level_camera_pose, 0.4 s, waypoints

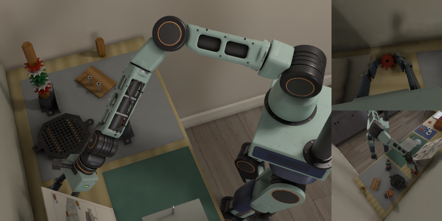R -335 1286 536, -58 75 -31, -47 0 88, 61. Base. Camera 2111, 0 83 56, 100 0 0
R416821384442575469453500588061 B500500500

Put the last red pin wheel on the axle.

R418805391440575473459500591055
